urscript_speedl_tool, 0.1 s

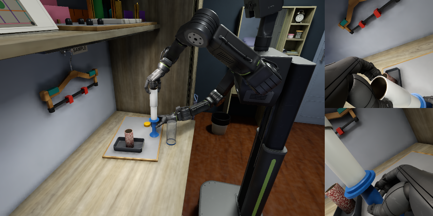R -43 557 882, -60 26 -76, -78 0 62, 18, tips 12 21 105, 19 52 105, 4 52 105, -9 36 47, -18 35 43. L -44 342 875, 2 100 -2, 92 -1 39, 37, tips 13 -13 105, 20 -63 105, 5 -63 105, -8 -34 52, -18 -33 46. Base. Camera 634, 0 45 89, 100 -1 0

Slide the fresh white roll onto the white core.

speedl(in_tool([0.000, 0.000, 0.000, 0.00, 0.00, 0.00]), a=5) # right
rq_move(245) # right
set_thumb([0.000, 0.000, 0.000]) # right
set_index([0.000, 0.000, 0.000]) # right
set_middle([0.000, 0.000, 0.000]) # right
set_ring([0.000, 0.000, 0.000]) # right
set_little([0.000, 0.000, 0.000]) # right
speedl(in_tool([0.012, 0.000, 0.150, 0.00, 0.00, 0.00]), a=5) # left
rq_move(183) # left
set_thumb([0.000, 0.000, 0.000]) # left
set_index([0.000, 0.000, 0.000]) # left
set_middle([0.000, 0.000, 0.000]) # left
set_ring([0.000, 0.000, 0.000]) # left
set_little([0.000, 0.000, 0.000]) # left
set_base([0.000, 0.000, 0.00])
